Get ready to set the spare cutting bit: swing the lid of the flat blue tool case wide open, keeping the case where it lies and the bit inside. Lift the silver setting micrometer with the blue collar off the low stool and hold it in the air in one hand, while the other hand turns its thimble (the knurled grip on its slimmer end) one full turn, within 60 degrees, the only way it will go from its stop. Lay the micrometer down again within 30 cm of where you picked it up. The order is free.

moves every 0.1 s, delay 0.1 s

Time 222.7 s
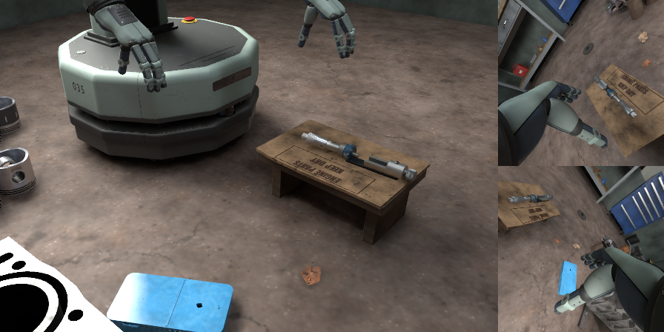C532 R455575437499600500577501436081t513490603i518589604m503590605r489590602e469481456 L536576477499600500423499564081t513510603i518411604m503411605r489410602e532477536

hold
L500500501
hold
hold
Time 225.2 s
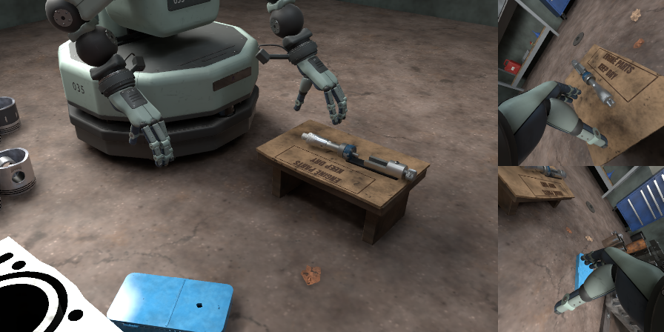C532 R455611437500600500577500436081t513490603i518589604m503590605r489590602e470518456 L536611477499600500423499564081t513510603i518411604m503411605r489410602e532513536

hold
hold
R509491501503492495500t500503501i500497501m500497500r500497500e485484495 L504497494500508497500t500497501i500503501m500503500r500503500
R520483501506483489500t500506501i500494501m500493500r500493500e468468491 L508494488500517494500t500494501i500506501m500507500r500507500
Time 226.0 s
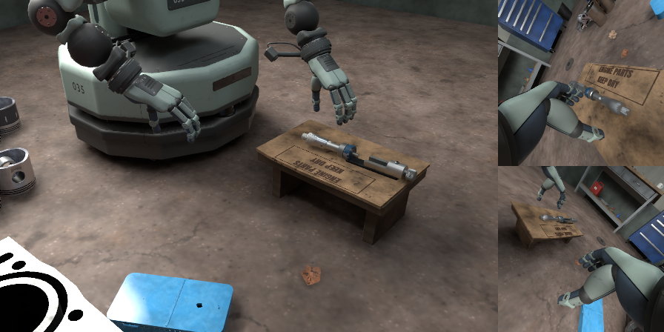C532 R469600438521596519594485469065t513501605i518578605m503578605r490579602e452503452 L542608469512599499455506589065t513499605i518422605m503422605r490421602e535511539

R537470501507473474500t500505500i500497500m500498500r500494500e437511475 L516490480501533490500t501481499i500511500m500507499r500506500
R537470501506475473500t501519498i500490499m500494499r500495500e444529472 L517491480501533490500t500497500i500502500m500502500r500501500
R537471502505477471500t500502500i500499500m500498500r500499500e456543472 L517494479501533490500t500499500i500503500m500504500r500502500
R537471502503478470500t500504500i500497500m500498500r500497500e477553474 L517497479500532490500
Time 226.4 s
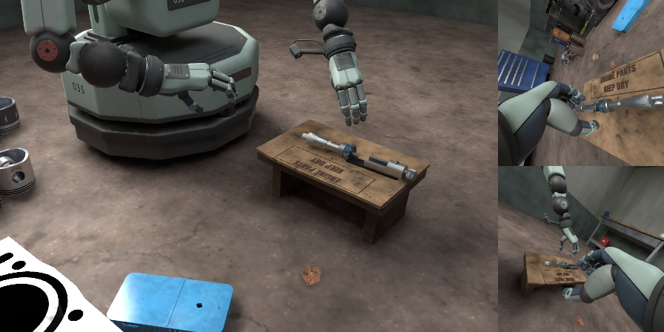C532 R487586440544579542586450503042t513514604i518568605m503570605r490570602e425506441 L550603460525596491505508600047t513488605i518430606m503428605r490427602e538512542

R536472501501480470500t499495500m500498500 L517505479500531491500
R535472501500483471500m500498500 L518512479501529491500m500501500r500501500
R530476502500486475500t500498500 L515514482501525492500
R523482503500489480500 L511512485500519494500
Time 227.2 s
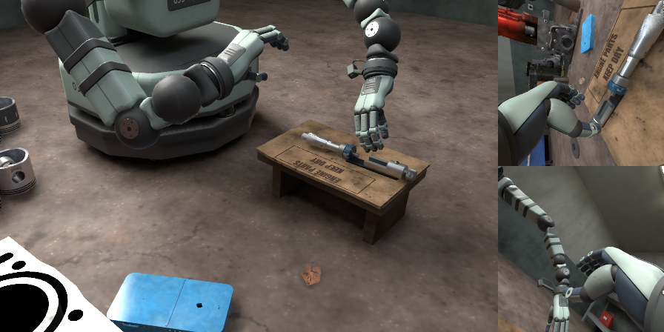C532 R509569440563545563535411528044t513511604i518567605m503567605r490568602e427545431 L561610445533591473564500577051t513492605i518429606m503429605r490429602e540533534

hold
L500499500
hold
R500498502
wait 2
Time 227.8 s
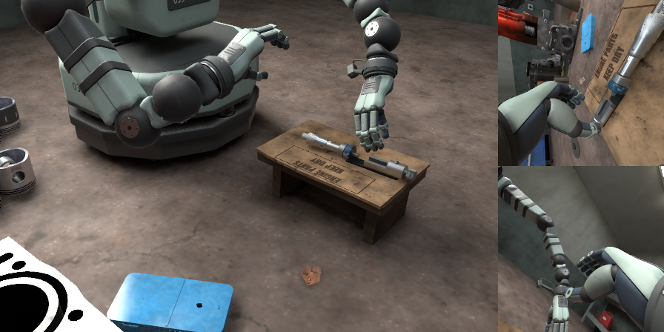C532 R509569441563545563535411528044t513511604i518567605m503567605r490568602e427544431 L561610445533591474564500577051t513492605i518429606m503429605r490429602e540533534

L499501501
L498507503
L496514505
L496519505
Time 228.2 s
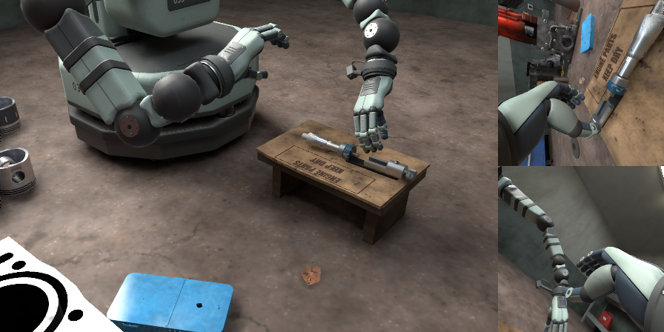C532 R509569441563545563535411528044t513511604i518567605m503567605r490568602e427544431 L561611446533591474564500577051t513492605i518429606m503429605r490429602e540534534

L497521504
L498520502
L499514501
L500507501
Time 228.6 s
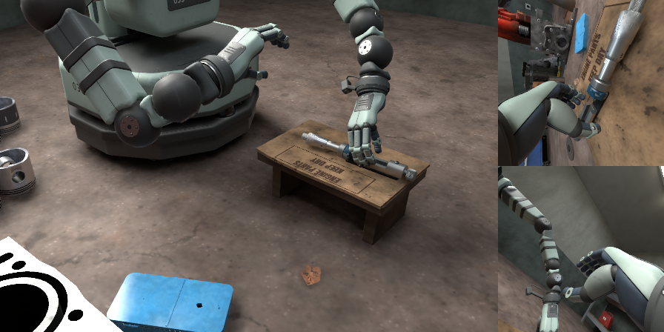C532 R509569441563545563535411528044t513511604i518567605m503567605r490568602e427544431 L560620447533591474564500577051t513492605i518429606m503429605r490429602e540539534

R500499502
hold
R500499501 Lt500499500i500501500m500502500r500502500
Lt500496500i500504500m500505500r500505500
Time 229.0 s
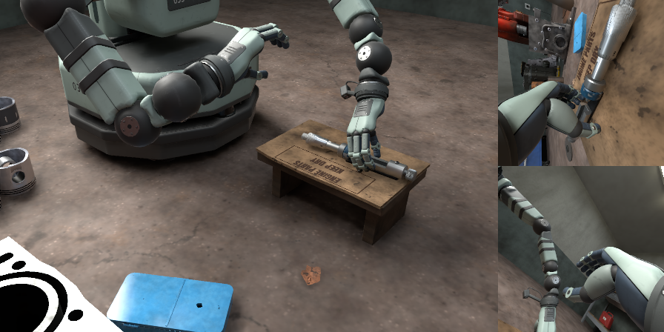C532 R509569441563545563535411528044t513511604i518567605m503567605r490568602e427544431 L560623447533591474564500577051t513492605i518429606m503429605r490429602e540540533

Lr500505500
Lt500496500i500504500m500505500r500505500
Lt500496500i500505500m500505500r500505500
Lt500496500i500505500m500505500r500505500
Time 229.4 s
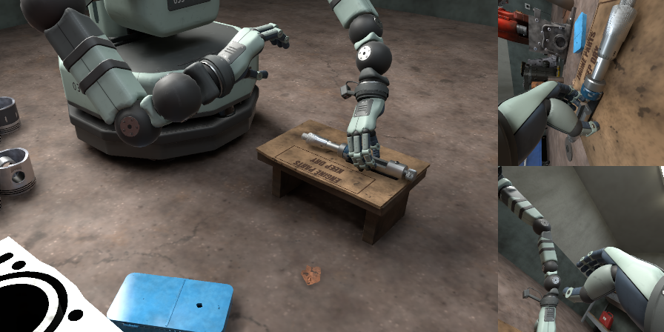C532 R509569441563545563535411528044t513511604i518567605m503567605r490568602e427544431 L560622447533591474564500577042t513489605i518433606m504435605r490434602e540540534

Lt500496500i500506500m500505500r500505500
Lt500496500i500506500m500505500r500505500
Lt500495500i500506500m499500500r500505500
Lt500495500i500507500m500499500r500505500
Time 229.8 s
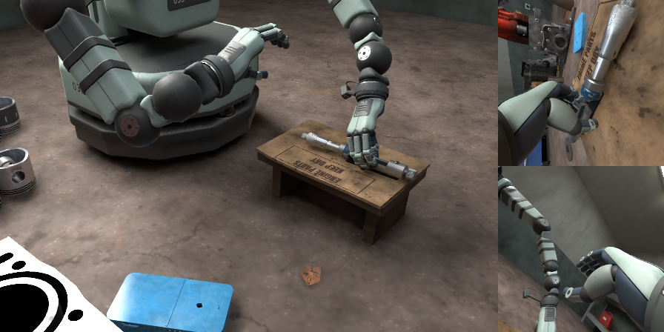C532 R509569441563545563535411528044t513511604i518567605m503567605r490568602e427544431 L559622447533591473564500577031t513483605i518441606m503439606r490441602e540540533

Lt499495500i500502500r500505500
Lt499495500r500500499
Lt500495500r500498500
Lt501492498i500508498m500503499r500502500
Lt502477492i499518495m500508498r500503499
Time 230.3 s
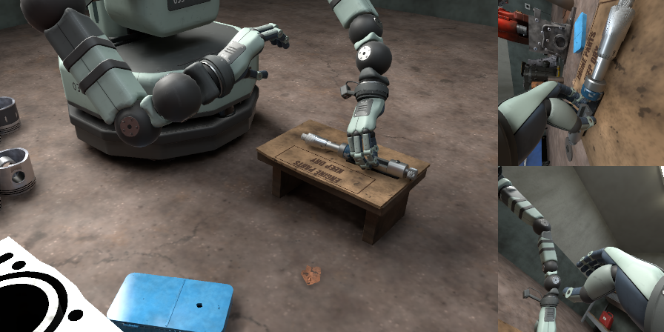C532 R509569441563545563535411528044t513511604i518567605m503567605r490568602e427544431 L560622447533591474564500577026t513479605i518442606m504438606r490442602e540540533

Lt503471487i499522492m500510497r500506498
Lr501506498
Lt503471487i499521492m500508497r501505499
Lm500508498r501504499
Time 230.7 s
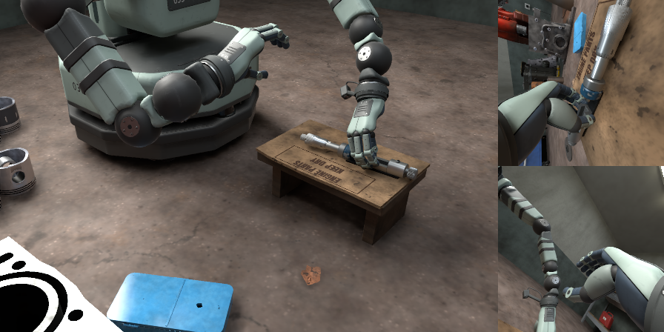C532 R509569441563545563535411528044t513511604i518567605m503567605r490568602e427544431 L560623447533591474564500577021t513476604i517444606m503441605r489444601e540541534

Lt503469486i500522492
Lt503466483i501525490m501509497r500505499
Lt504462479i500527488m501510496
Lt502468485i499523491m501508497r500504499
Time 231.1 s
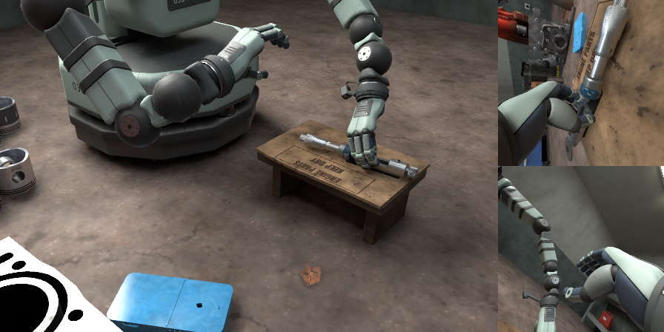C532 R509569441563545563535411528044t513511604i518567605m503567605r490568602e427544431 L560623447533591473564500577020t514476604i517444606m503442605r489445601e540541534

L499497500t502470486i500522491
L499496500t501472488i500521492m500507498r501503500
Li503522492
Lt500470486i501523491m500508497
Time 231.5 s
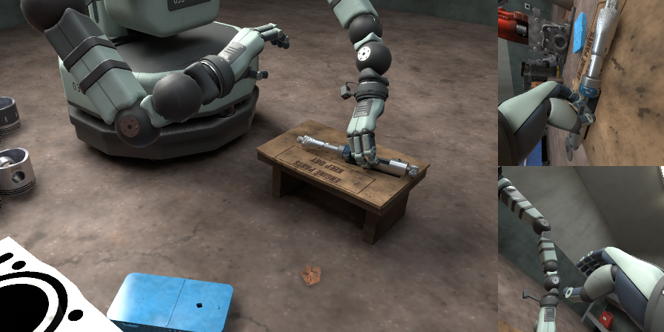C532 R509569441563545563535411528044t513511604i518567605m503567605r490568602e427544431 L559623447533591474564500577020t514476604i516444606m504442605r489446601e540540533

Lt500471487i501522491m500507497
hold
Re495504501 Lt501470486i496516493m500510496r501506498
Re487508500 Lt504468484i495519492m500515494
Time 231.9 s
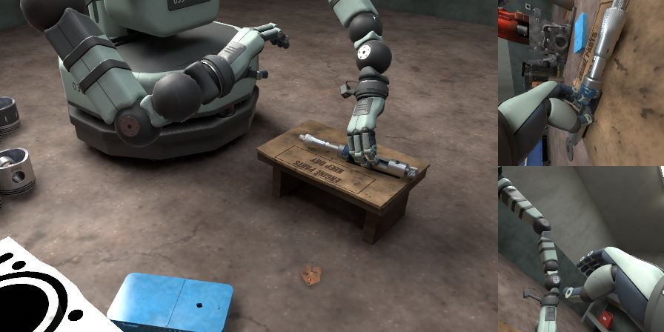C532 R509569441563545563535411528044t513511604i518567605m503567605r490568602e427544431 L559622447533591473564500577018t511474603i522448605m503439606r490447601e540540533

Re483510499 Lt506465481i495521490m500517493r500504499
Re482511500 Lt506471486i497517492m501515494r500501500
Re485510501 Lt507470486i498518492
Re486510501 Lt507473488i498516493r500501500
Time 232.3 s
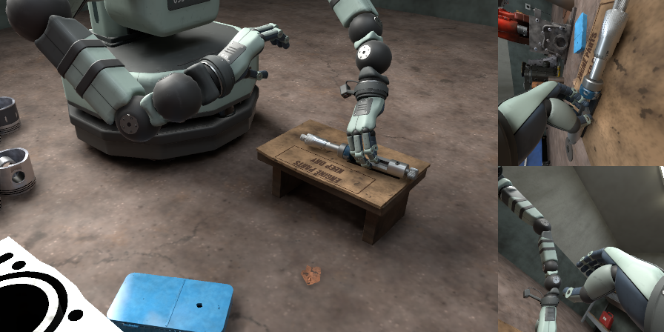C532 R509569441563545563535411528044t513511604i518567605m503567605r490568602e419548430 L559622447532591473564500577017t510473603i519448605m503438606r490449601e540540533

R500499500e487510500 Lt507474489i499516494m501514495
Re488511502
Re490511503
Re491510502
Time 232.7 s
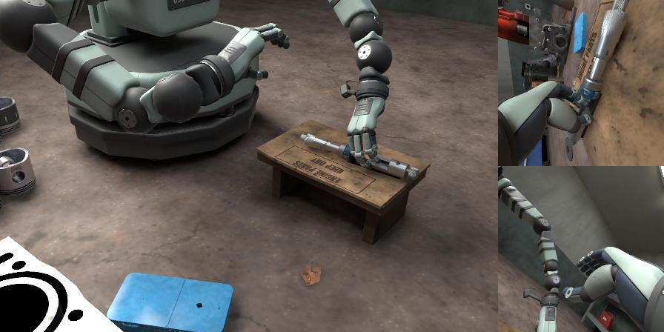C532 R509569441563545563535411528044t513511604i518567605m503567605r490568602e415551431 L559622447532591473564500577018t511474603i519448605m504439606r490450601e540540533

Re492510502
Re491511502
Re494511503 Lt507474489r500501500
R499499500e495511503
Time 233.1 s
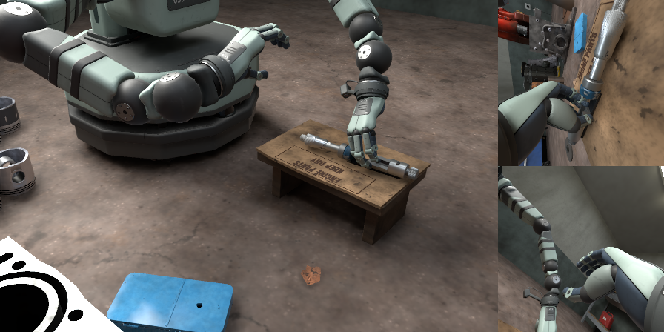C532 R509569441563545563535411528044t513511604i518567605m503567605r490568602e410556432 L559622447532591474564500577018t510474603i519449605m504439606r490450600e540540534

Re496509502
Re496509502
R501499501498499498500 L500496501t508474488m500514494r500501500
R504500503495496494500e510507500 L500488500499498501500
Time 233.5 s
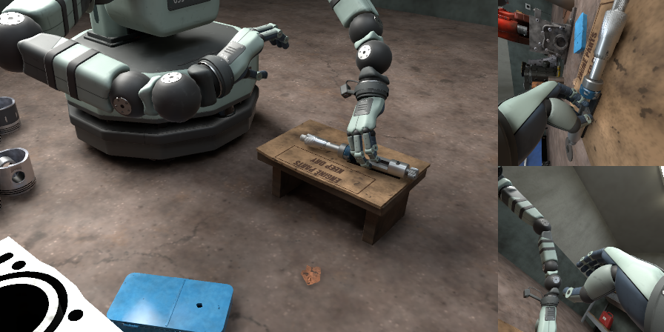C532 R509569441563545563535411529044t513511604i518567605m503567605r490568602e408560433 L559622447532591474564500577018t511474603i519448605m504439606r490451600e540540534

R508501504491493490500e518505498 L500478501499495502500t508470486i498518492m500515494r500501500
R510502506487491487500 L500470504499491503500t507467483i498522490m501516494r500501500
R512503507484490485500 L499467510499486506500t506465480i498525488m501517493r500501500
R512503507483489484500 L499469519498478509500t505465480i499525487
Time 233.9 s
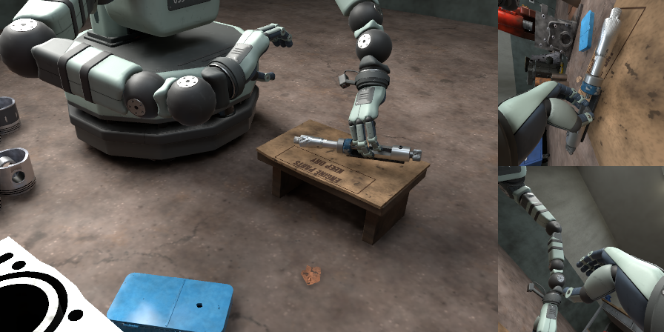C532 R512570443563544564520411542044t513511604i518567605m503567605r490568602e415561432 L559615448532592476558502582017t515473603i518447606m503439605r490453600e541533535

R512503507483488484500 L500474527498471512500r500498501
R512503508483488484500 L499477531497467514500t503467481r500497502e510470529
R512503508484489484500 L499480533497465514500
R512503507484489484500 L500482534498464515500
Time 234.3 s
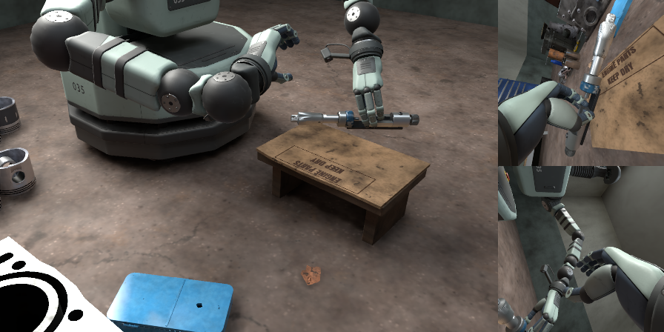C532 R518572446563545563486426566044t513511604i518567605m503567605r490568602e432557432 L559603461522596485512512598016t516471603i517447606m503440605r490455599e545514549

R512503507483489484500 L500485533498465515500t503467481m501518492r500496502
R512503507483489484500 L500490531497465514500
R512503507485489485500 L500493529498466513500
R510503506488492488500 L500495524498472511500t502467482
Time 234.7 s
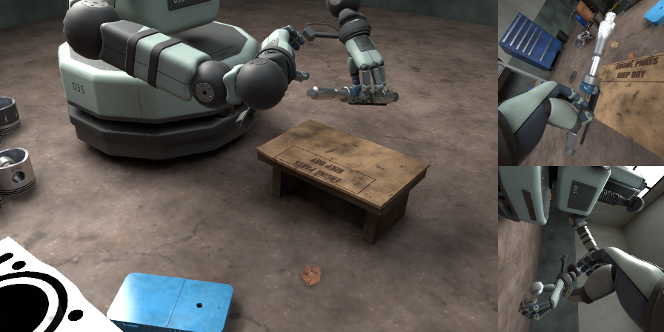C532 R523574448563545563461448576044t513511604i518567605m503567605r490568602e442554434 L559599474509599490463512592016t515471603i517447606m502440605r490455600e545508556

R506502504491494492500 L499495518498480508500
R502500502495497496500 L500497509499490504500
hold
hold
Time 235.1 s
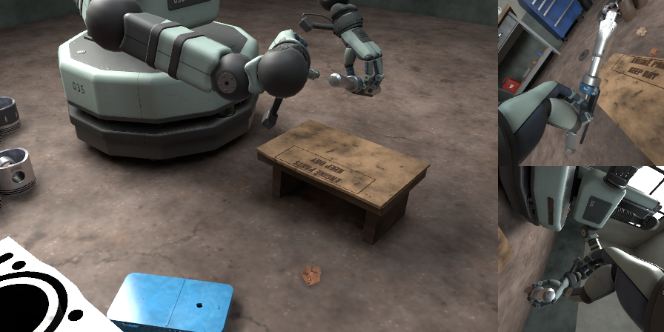C532 R526575450563545563447465577044t513511604i518567605m503567605r490568602e448551436 L558598482500599490436508576016t514472603i516447605m501439605r490455600e544505558

hold
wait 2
L499499500
hold
L500498501t502468482m503519491
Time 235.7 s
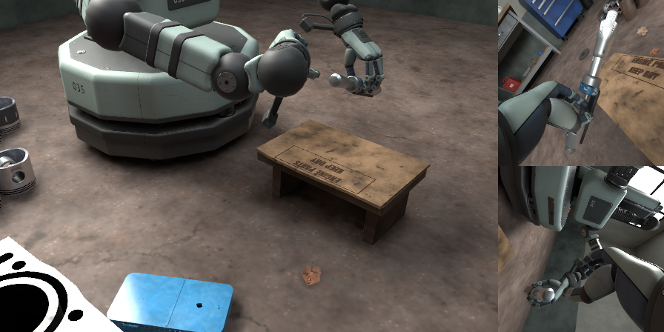C532 R526575450563545563448465578044t513511604i518567605m503567605r490568602e448551436 L558598481500599490436508576016t514472603i516447605m501439605r490455600e544505558

hold
hold
R504504501501499500500
R510509502503498500500 Li500523489r499498501
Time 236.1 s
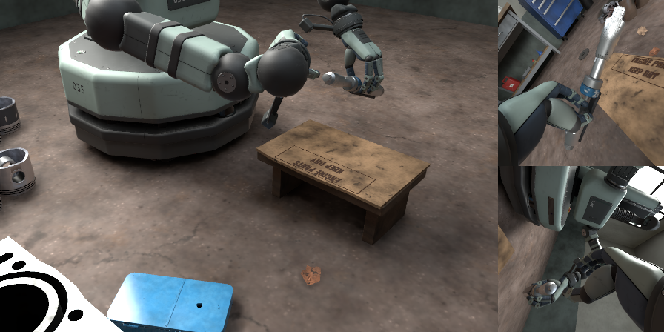C532 R526575450563545563448465578044t513511604i518567605m503567605r490568602e448551436 L558598482500599490436508576016t512472603i517448605m504439605r490454600e544505558

R516514504503496500500 L500498500
R519516505503496499500
R519515508503496499500
R516513510503497500500
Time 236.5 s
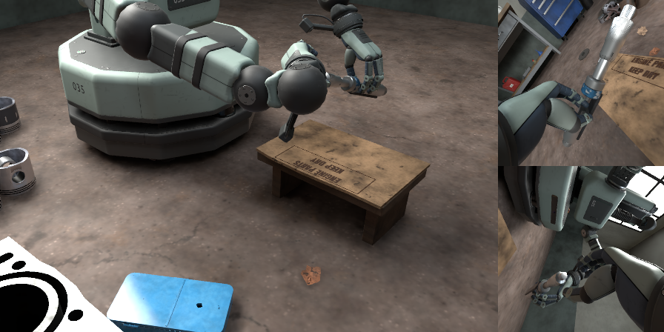C532 R533582451560541569443461573044t513511604i518567605m503567605r490568602e465560446 L558598481500599490436508576016t511472603i517449605m505439605r490453600e544505558

R513510512e527506524 Lt506467482i499522489
R511508513e516503514
R509506512e512503511
R508505511500500500500e510502511
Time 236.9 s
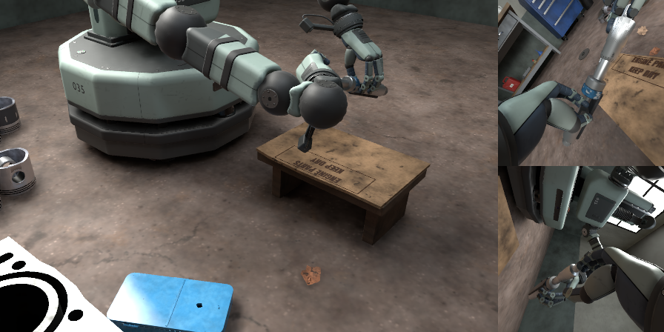C532 R538586456558540571441459570045t513511604i518569605m503567605r490568602e473561454 L559599482500600490435507576016t510472603i518449605m505438605r489453601e545505558

R506503509t500503500i500499500m500497500r500496500e507501507 L496495497499501501500t508467483
Rt500505500i500499500m500495500r500495500e503502503
Ri500498500r500495500 Lt511468483
Rt500504500i500498501m500495500r500495500
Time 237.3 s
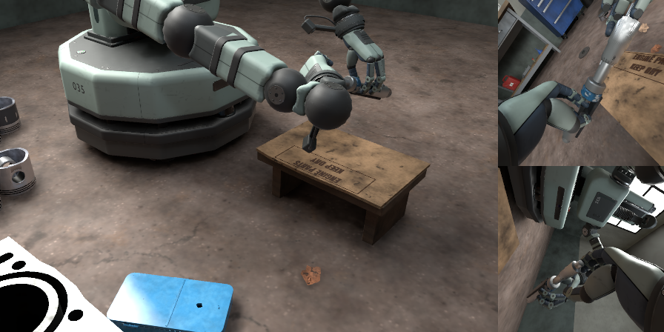C532 R539586457557539572441459569044t513513604i518574605m503566605r490565602e474561455 L559599483500600491435507576016t508472603i518450605m505438605r489452601e545506558

Rt500504500m500495500r500495500
Ri499497501m500495500r500495500 Lt512467482i499520490
Rt500503500i499497501m500495500r500495500
Rt500503500m500495500r500495500
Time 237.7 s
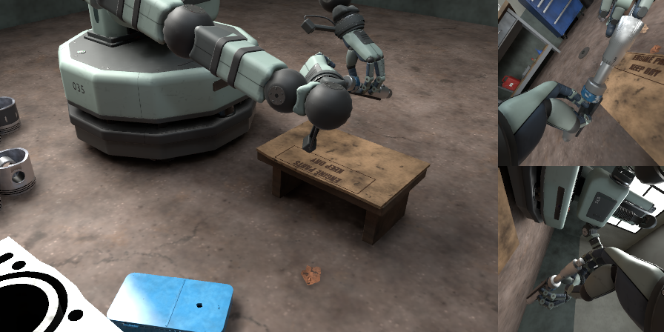C532 R539586458557539572441459569039t513518604i518579605m503560605r490559602e474561455 L559599482500600491435507576016t508472603i517450605m505438605r489452601e545506558

Rt500503500m500495500r500495500 Lt514466482m499521490
Rt500503500i500497501m500495500r500495500
Rt500503500i500498501m500495500r500495500 Lt516466481
Rt500503500m500495500r500495500
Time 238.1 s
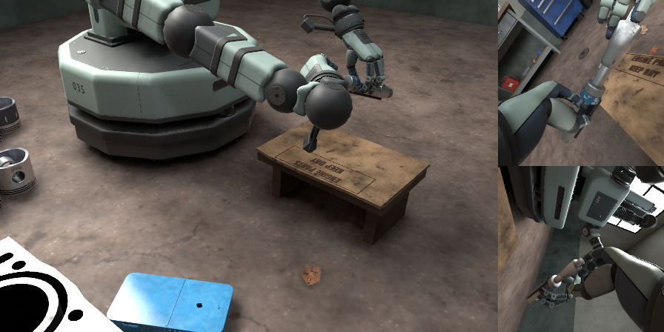C532 R540587458557539572441459569033t513521604i518580605m503554605r490553602e475561455 L559599482499600490436507576016t507473603i514450604m503438605r489453601e545506559

R502500502t500504500i499498500m500495500r500494500 Lt507466479i502519491m501516495r501503499
Ri500501500m500495500r500494500 L500502501t502476484i502519491m500501503
Rt500503500i500501500m500495500r500494500 L500502501t494514506i503496502m500488508r500498501
Rt500504500m500495500 Lt495512507i502499502m500493506r500500502
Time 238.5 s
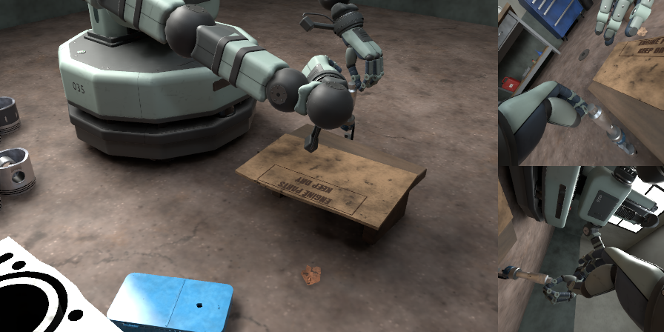C532 R541587458558539571441459570026t513525604i518578605m503548605r490546603e475562456 L558598481499599490436508576000t517456598i516452604m504456599r490454600e545505558

Rm500495500 Lt496508506i501502501m500498504r499501502
R499499501t499504500m500497500 Lt498500502i500504500m500503501r500504501
Rt499504500i500501500 Lt500496500i500507500m500505500r500504500
Rt500504500 Lm500506500
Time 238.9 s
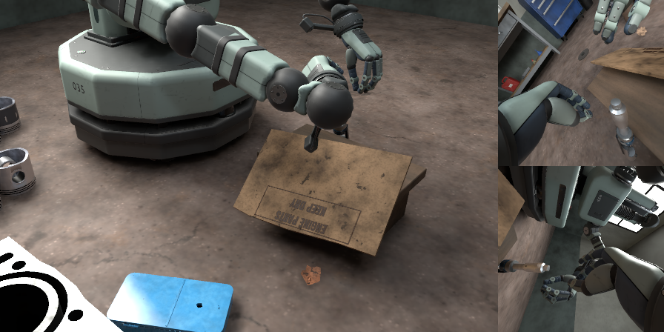C532 R541587458558540571442459570020t513529604i518579606m503542605r490543602e475562456 L558598481499599490436507576002t513466605i518453606m504450606r489455603e545505558

Rt500504500 Lm500505500
Rt500504500 Lt500498499
Rt500504500 Lt502481492i498513495m500505497
Rt500501499i500499500m500499499r500510500 Li498512495m500503497
